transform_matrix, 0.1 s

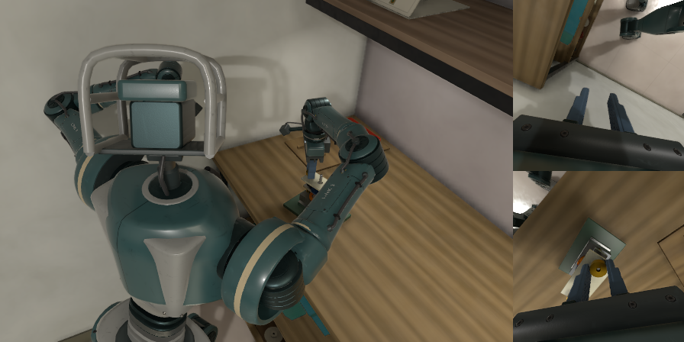R 543 3 140, 0 0 -100, 79 61 0, 26. L 330 330 221, 0 0 -100, -99 17 0, 32. Base. Camera -341 -491 930, 62 49 -62, 62 -78 1
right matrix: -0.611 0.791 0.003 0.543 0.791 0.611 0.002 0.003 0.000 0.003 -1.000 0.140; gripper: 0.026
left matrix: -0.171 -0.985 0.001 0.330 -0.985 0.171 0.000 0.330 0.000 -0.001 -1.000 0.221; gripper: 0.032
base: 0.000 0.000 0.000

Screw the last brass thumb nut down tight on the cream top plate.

right matrix: -0.178 0.984 -0.001 0.543 0.984 0.178 0.008 0.003 0.008 0.001 -1.000 0.139; gripper: 0.016
left matrix: -0.171 -0.985 0.001 0.330 -0.985 0.171 0.001 0.330 -0.001 -0.001 -1.000 0.221
